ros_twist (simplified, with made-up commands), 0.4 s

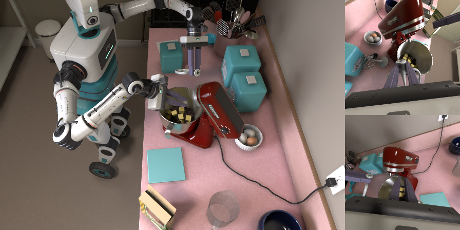R 562 -241 326, 65 36 -67, 11 -91 -39, 14. L 575 -16 275, 18 -60 -78, -72 -62 31, 25. Base. Camera 634 -901 1186, -10 56 -82, 98 22 3

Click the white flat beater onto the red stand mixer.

right_twist: {linear: {x: 0.000, y: 0.000, z: 0.000}, angular: {x: 0.00, y: 0.00, z: 0.00}}
right_gripper: {position: 0.014}
left_twist: {linear: {x: -0.021, y: -0.226, z: 0.039}, angular: {x: -0.49, y: 0.02, z: 0.41}}
left_gripper: {position: 0.000}
cmd_vel: {linear: {x: 0.000, y: 0.000}, angular: {z: 0.000}}
